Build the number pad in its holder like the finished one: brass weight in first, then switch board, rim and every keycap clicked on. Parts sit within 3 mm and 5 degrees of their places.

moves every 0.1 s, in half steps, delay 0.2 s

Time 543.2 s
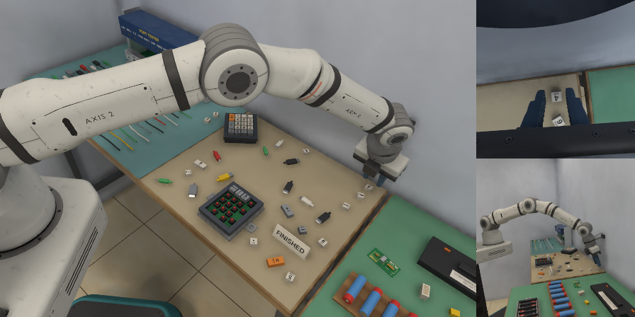C544 R595660395523595523571500429028e501564361

R499514499
R500506500
hold
hold
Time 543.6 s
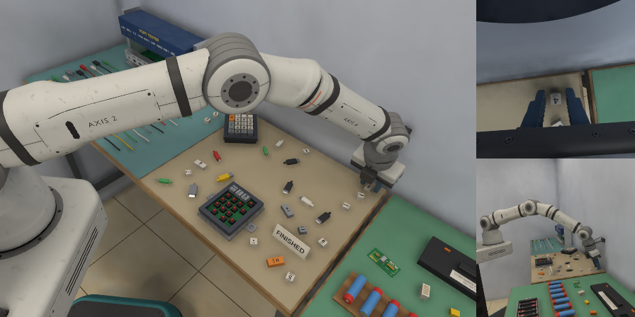C544 R595663395523595523571500429028e501566361

R500498500500498500485
hold
hold
hold
hold
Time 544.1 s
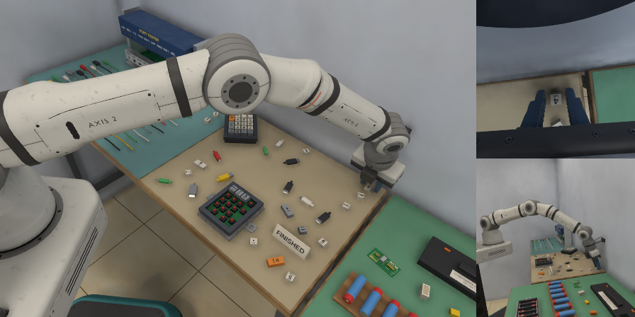C544 R595663395522595523571500430028e501566361

hold
hold
R500500500500500500496
hold
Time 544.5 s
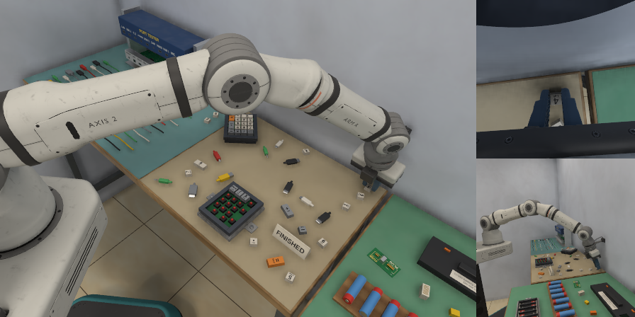C544 R595663395522595523571500430015e501566361

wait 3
R499478499
R493452496
R471428484500504500500
R445424469500510500500
R422444456500536500500
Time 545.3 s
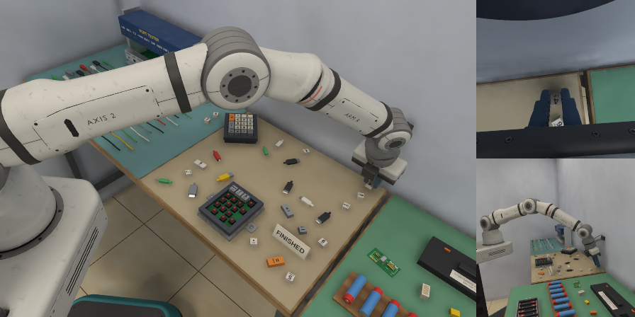C544 R592655393523595523570500429015e499556360

R409474449499564501500
R413494453499574501500
R422500459499574501500
R431502466499572501500
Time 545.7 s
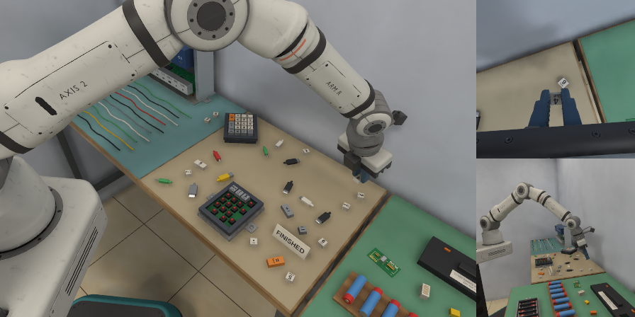C544 R577647385529594515544500410015e488533358

R437500472499568501500
R440500475499570501500
R435500476500574500500
R434500478500578500500
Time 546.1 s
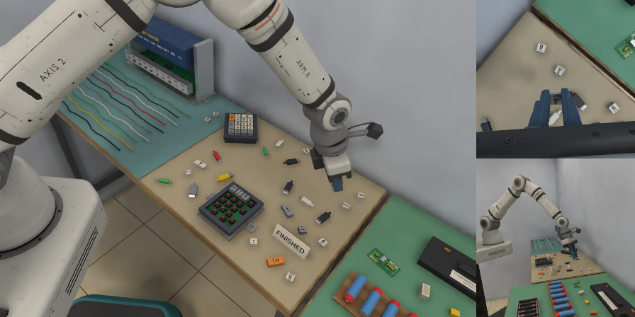C544 R560647377532595496487500401015e481524361

R432500482500580500500
R432500485499582501500
R431500492499582501500
R431500494500582500500
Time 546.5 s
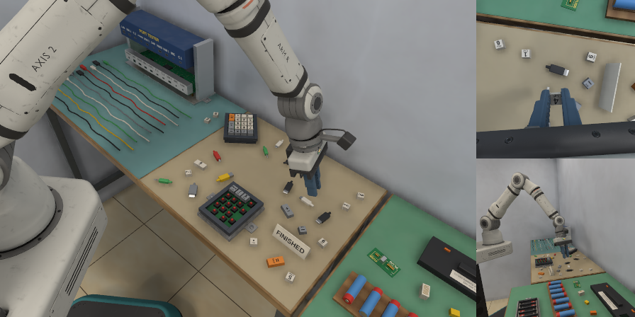C544 R546647373525595479434500424015e476520364

R429500499500580500500
R426500501501580501500
R425500506500580500500
R423502507500582500500
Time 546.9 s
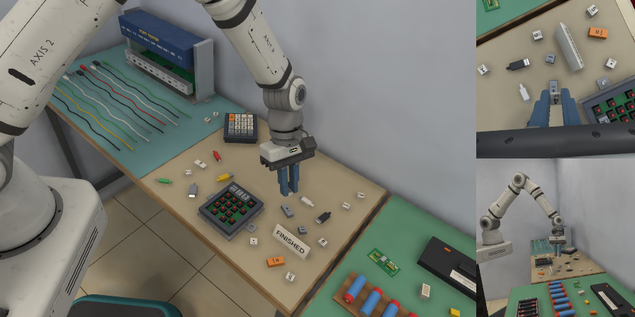C544 R532647373511595469405500467015e473519368

R418504510500582500500
R414508508501580501500
R408516505500578503500
R412524501499568501500
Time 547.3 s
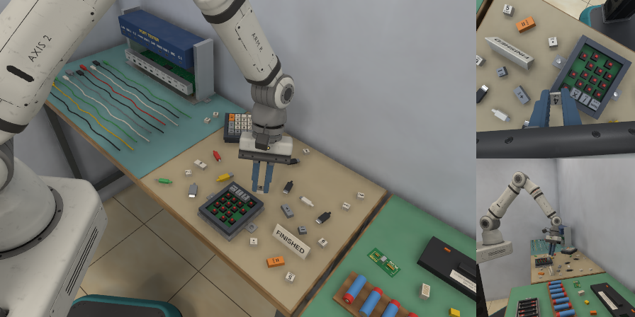C544 R513648375490595470406501534015e470517369

R432526499500546500500
R458522496500526500500
R480512497
hold
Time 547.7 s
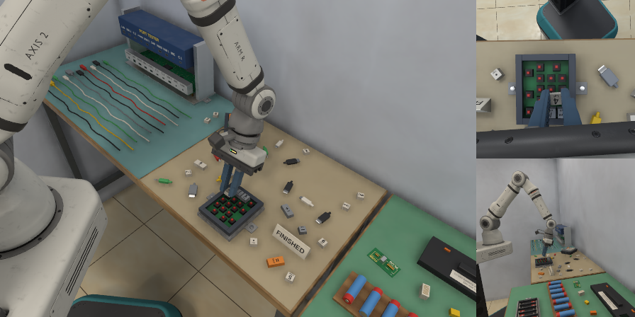C544 R499653375479595475424500565015e470517369

hold
hold
R500506500
R500512500
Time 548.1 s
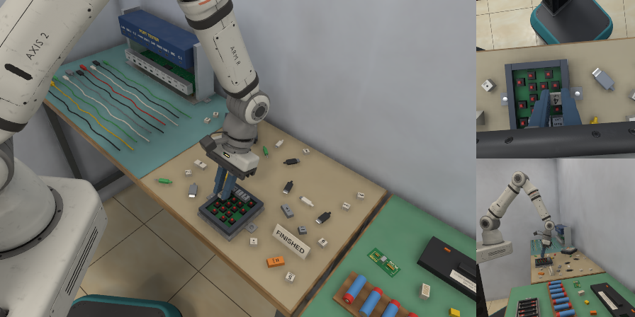C544 R497654375479595476425500567015e470517369

R500514500
R501512499
R500508500
R499504499500500500510
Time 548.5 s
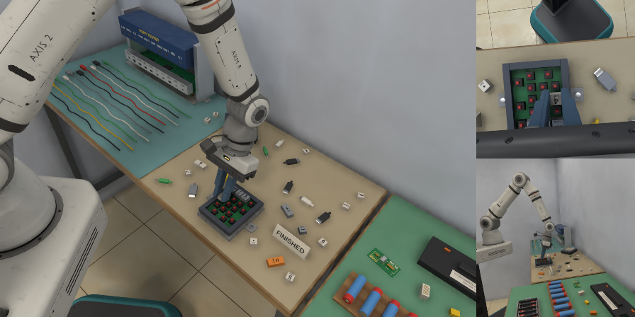C544 R497657375479595476425500567015e471519370

R499502499500500500508
hold
hold
R500498500
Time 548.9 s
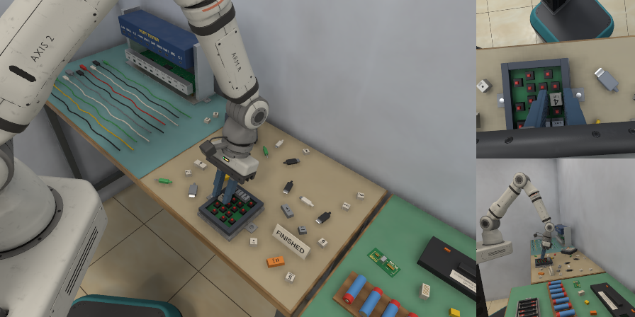C544 R497657375479595476425500567023e472519370

R500490500
R500484500501500499500
R501488501510500493500
R503496503519500485500
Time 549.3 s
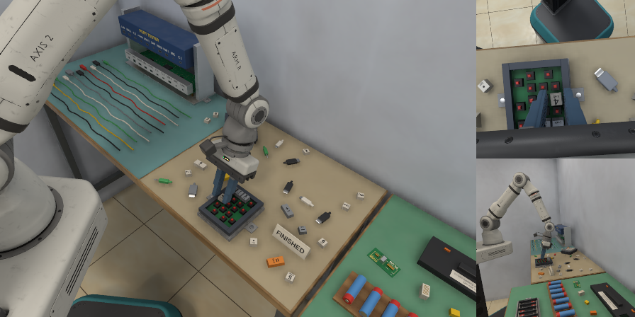C544 R497655375479595476425500567023e471518370

R506502503523500481500
R504502504523500481500
R504502504522500482500
R504502504519500482500
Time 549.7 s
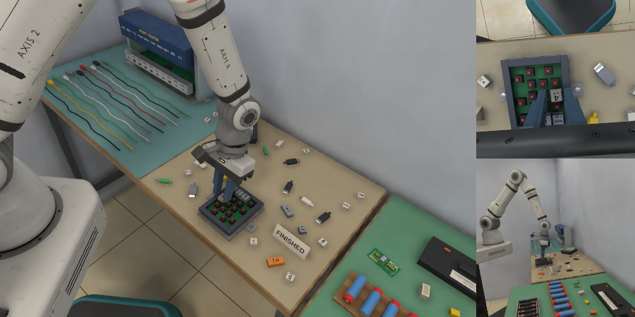C544 R498655376491599491425500566023e467513365

R501500501513500488500
hold
R500500500
hold
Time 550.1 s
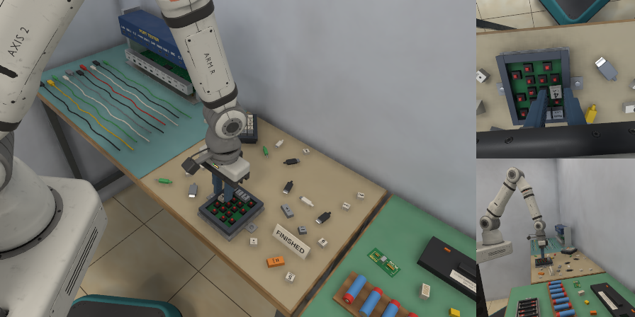C544 R498655376500600500425500566023e466511362

R500500500500500500477
R500500500
hold
hold
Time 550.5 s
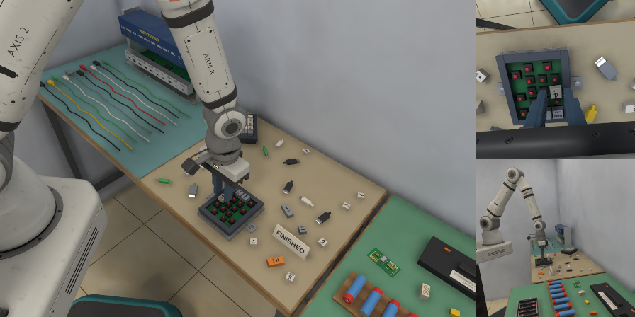C544 R498655376500600500425500566019e466511363

hold
hold
hold
R500506500
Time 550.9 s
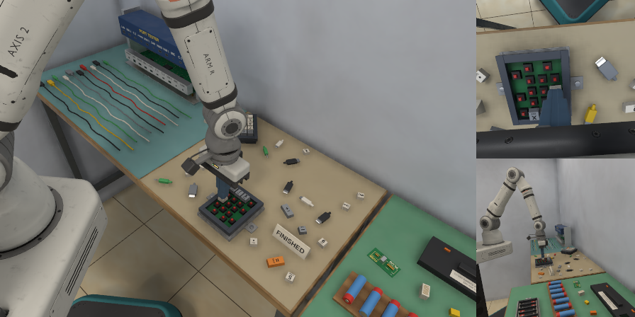C544 R499656376500600500425500566000e466511363

R500514500
R500518500
R500520500
R500520500
hold
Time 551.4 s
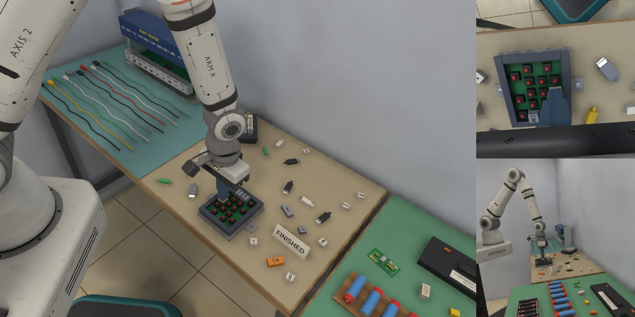C544 R498657376500600500425500566000e467512363

hold
R500510500
R500496500499500501522
R506480497500496500500
R516466496500488500500
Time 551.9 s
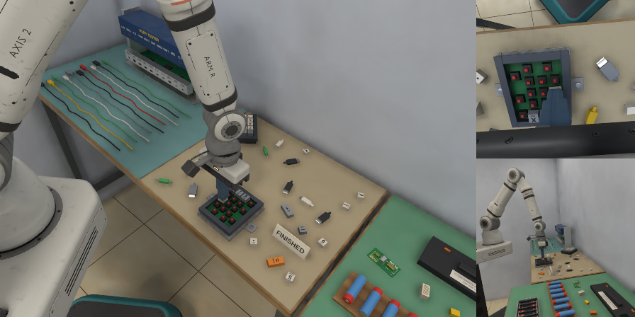C544 R499656376500600500425500566005e467512363

R540466489500466500500
R561476486500442500500
R568488484500428500500
R563494484500426500500
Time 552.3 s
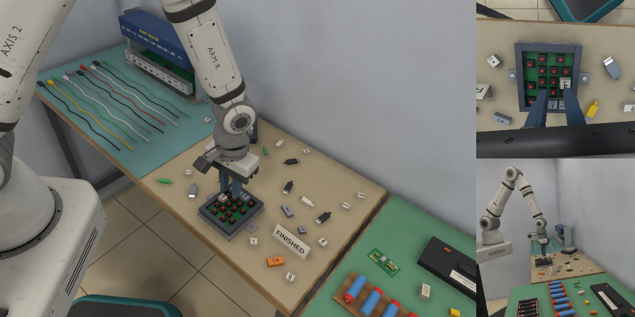C544 R508650374500600500408500540022e466510359

R558498486500426500500
R558500486501426499500
R558500486501426499500
R560500484500426500500
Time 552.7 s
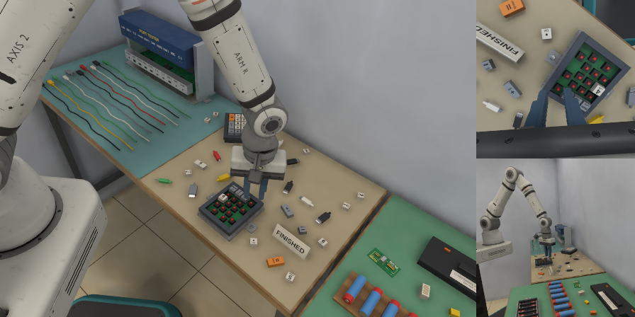C544 R520650371500600500400500492022e471513356

R568500481500426500500
R578500475500432500500
R587500461501456499500
R589504448501482499500
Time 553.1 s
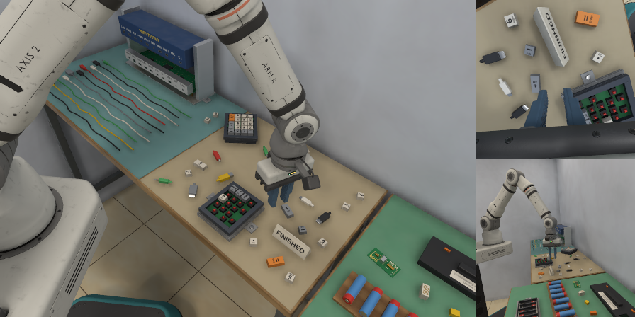C544 R534650366499600500418500443022e478519353

R582520441
R568536443499500499500
R549538458
R532530478
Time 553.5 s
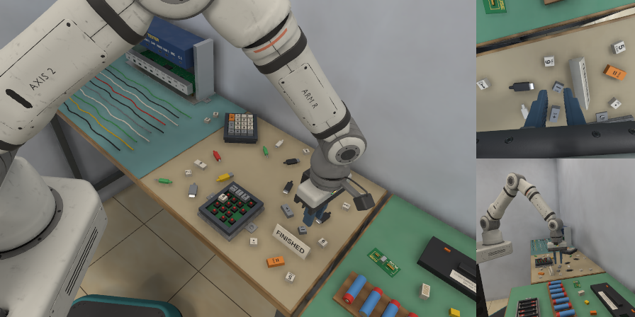C544 R551654354500600501423500436022e487528347

R517516492
hold
hold
hold
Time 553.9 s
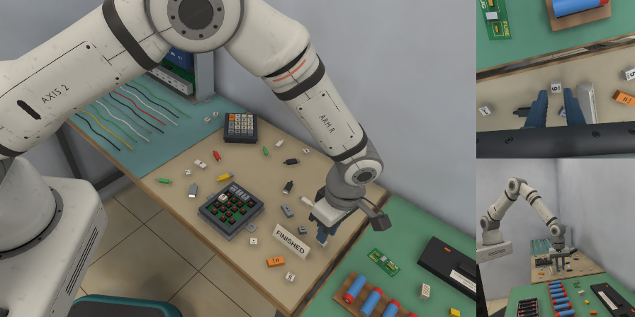C544 R556658351500600500423500436022e491533345

hold
R499512501
R497524500
R497530500
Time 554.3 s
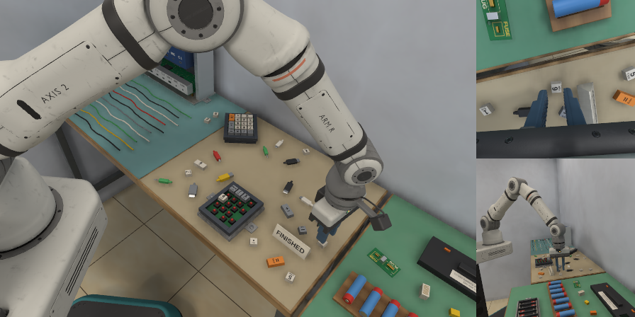C544 R556658351500600500423500436022e491534345

R499526499
R500514500
R500504500
hold
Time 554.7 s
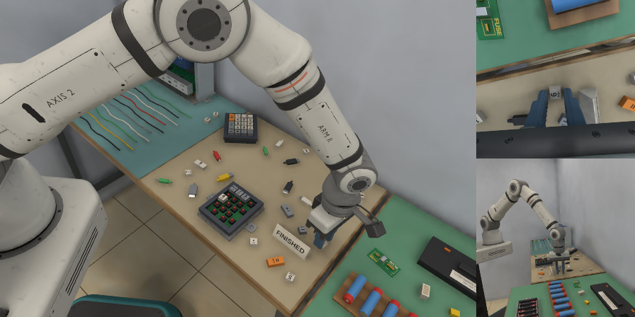C544 R555664351500600500423500436022e493537345

R500500500500500500491
hold
hold
R500500500500500500495
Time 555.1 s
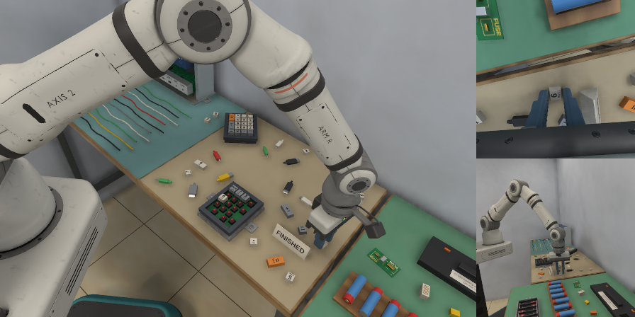C544 R555664351500600500423500436016e493537345

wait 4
R499478501
R491454503
R467432512500496500500
R436428523500494500500
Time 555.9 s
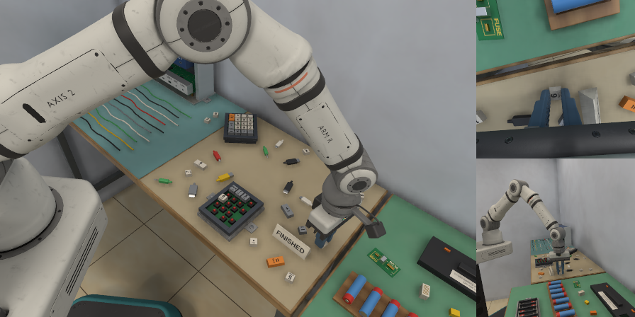C544 R555661351500600500423500436015e491533345

R407448534500492500500
R390478539500490503500
R383496543500488503500
R382504542500490500500
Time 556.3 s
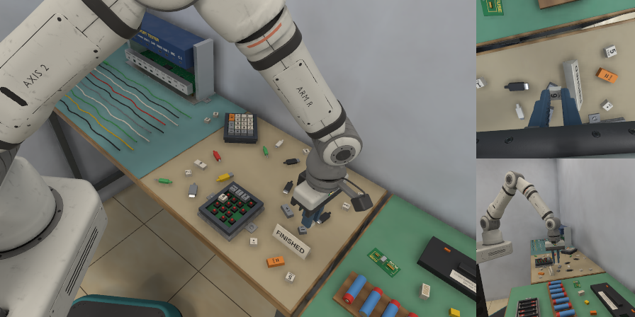C544 R540649357501600500426501433015e478518349

R383512540500492500500
R395518538500492503500
R422522528500494503500
R447522517
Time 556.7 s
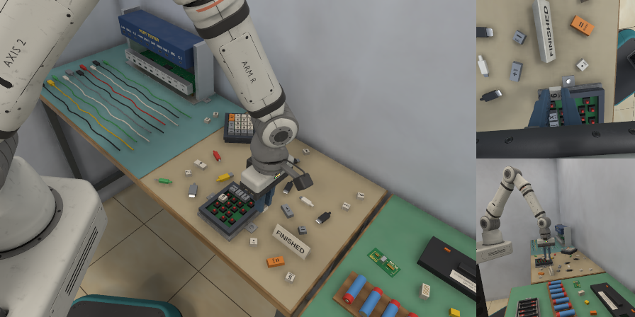C544 R512651367500600500432500427015e469511355

R474514508
R491506503
hold
hold
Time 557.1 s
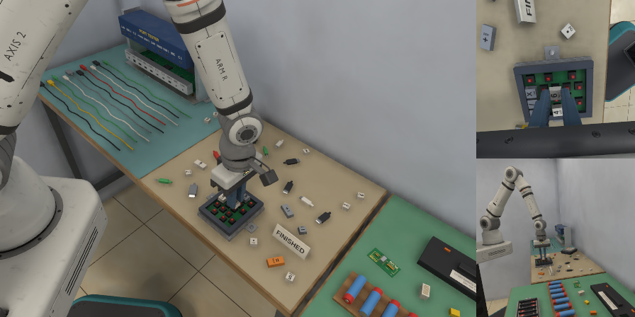C544 R505654370500600500433500426015e468511358

R500506500
R500514500
R500516500
R501512501
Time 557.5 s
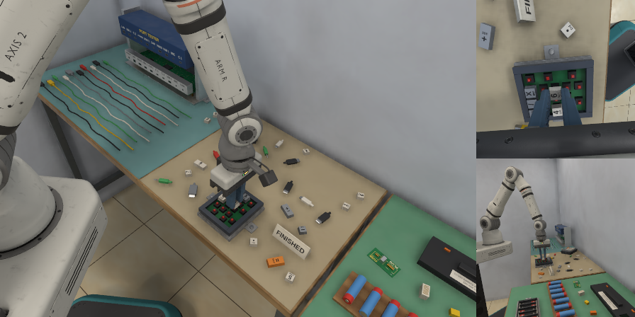C544 R505655370500600500433500426015e469512358

R500506500
R500504500500498500510
R500502500500498500507
hold
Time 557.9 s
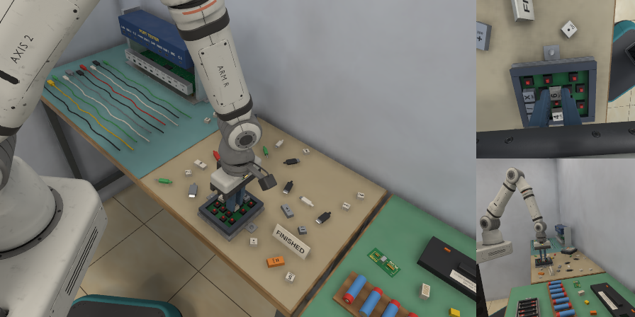C544 R505657370500600500433500426015e470513358

R500502500
hold
R500492500
R500486500500500500478
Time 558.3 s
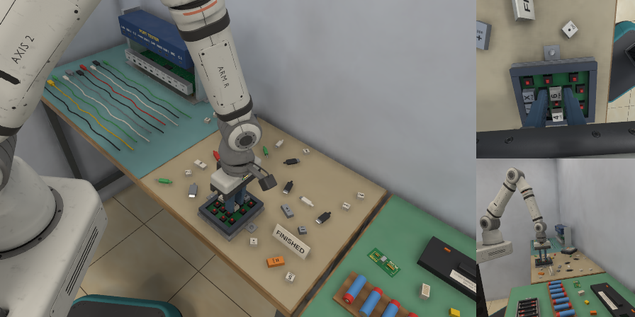C544 R505657370500600500433500425022e471513359

hold
hold
hold
hold
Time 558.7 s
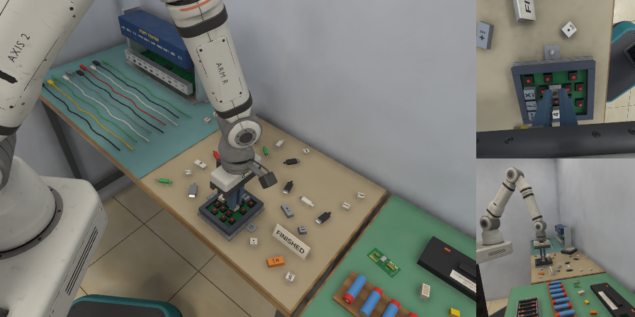C544 R505656370500600500433500425000e469512358

R500506500
R500512500
R500518500
R500522500
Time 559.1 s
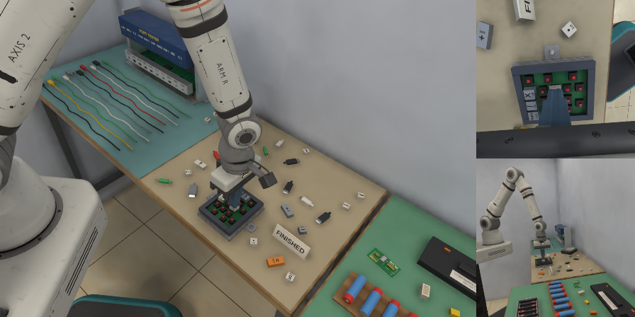C544 R505657370500600500433500425000e470513358

hold
hold
R500510500
R500496500500500500540
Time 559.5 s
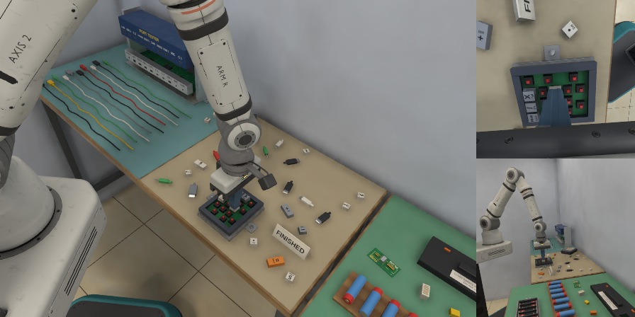C544 R505657370500600500433500425000e470513359

R507478504500498500540
R517462512500494500540
R547464535500482500540
R575476558500468500540
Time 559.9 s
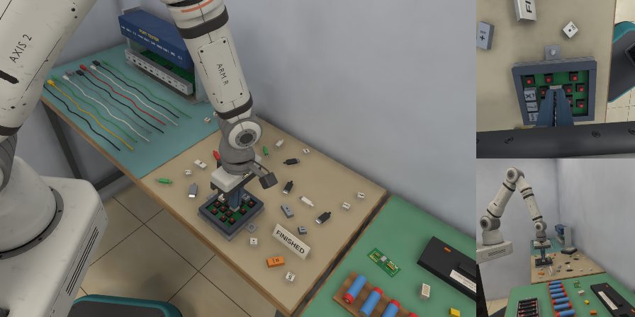C544 R506654371500600500434500425011e468511358

R593492571500454500540
R595500575500446500540
R593506577500442500540
R592512581501440499540
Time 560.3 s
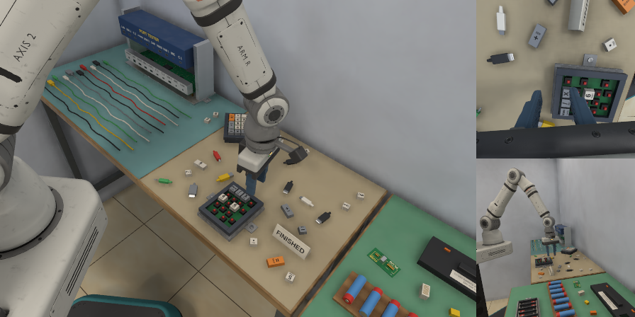C544 R523650383500600500457500410047e473517364

R590518582501442499540
R588522585501444499540
R582524582501450499500
R575524578501460499500
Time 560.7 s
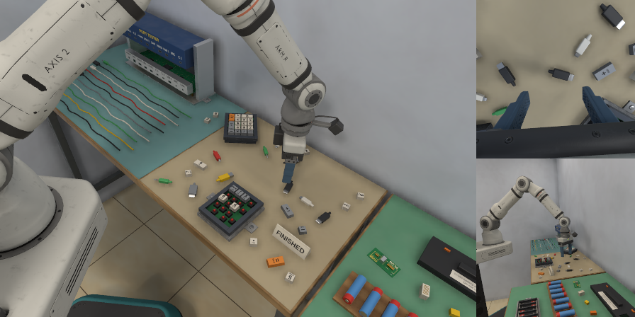C544 R545653402500600500504500400088e482533373

R557520559501474499500
R537514539501486499500
R519506520
hold
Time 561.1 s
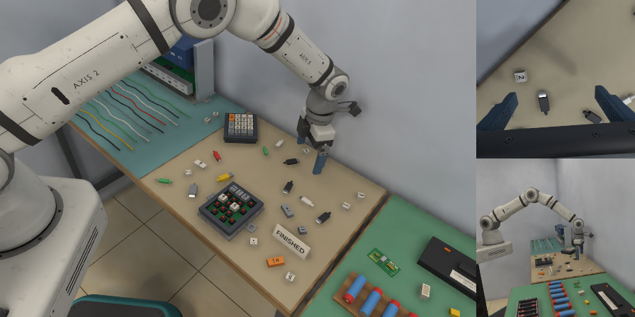C544 R557657415500600500525500403110e488549380

R500498500500500500500
hold
hold
R500514500
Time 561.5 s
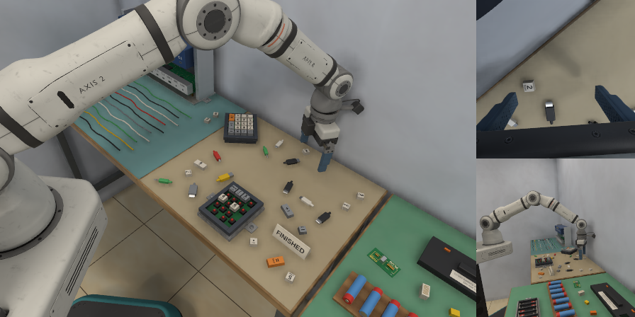C544 R558657416500600500526500404110e488550380

R501526499
R500530497
R499524499
R500514500
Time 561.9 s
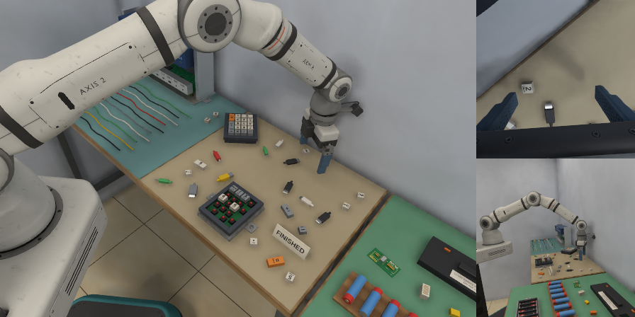C544 R559662416500600500526500404110e489552380

hold
R500500500
R500500500500500500460
R500500500500500500460
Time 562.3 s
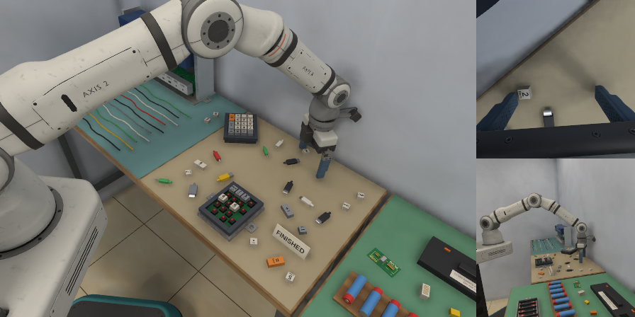C544 R559664416500600500526500404110e490554381

R500500500500500500460
R500500500500500500460
R500498500500500500460
R500500500500500500460
R500500500500500500460
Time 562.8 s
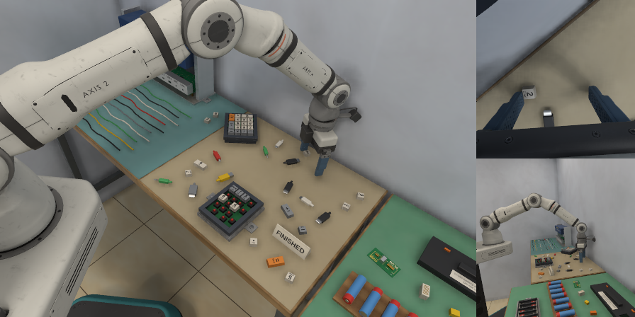C544 R559664416500600500526500404083e490554381

R500500500500500500460
R500500500500500500460
R499500499500500500461
hold
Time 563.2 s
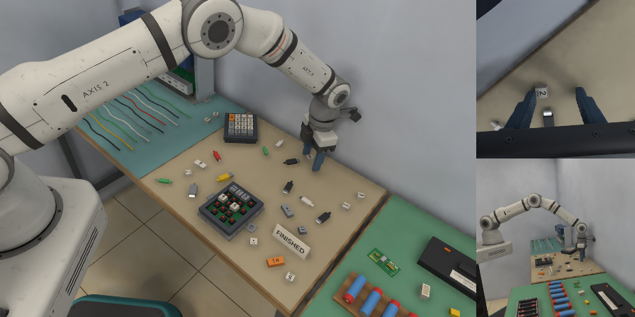C544 R559664416500600500526500404047e490554381

R500498500
hold
hold
hold
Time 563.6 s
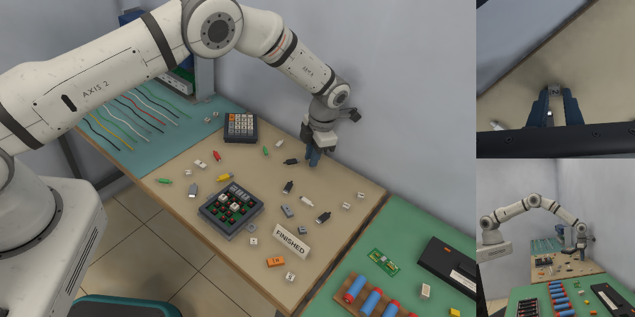C544 R559664416500600500526500404016e490554381

R500500500501500499496
hold
hold
hold
hold
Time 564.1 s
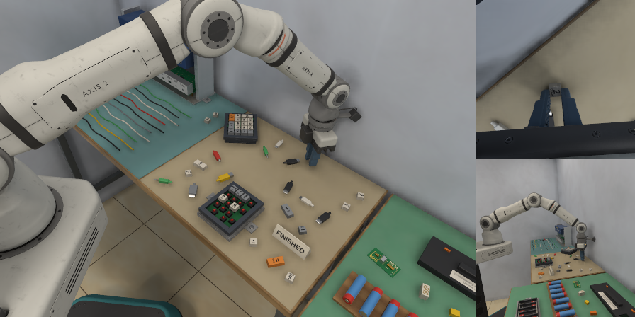C544 R559664416501600500526500404016e490553381

hold
R499476499499496501500
R494452494500490500500
R475432480500468500500
R451428461500444500500
R433446445500428500500
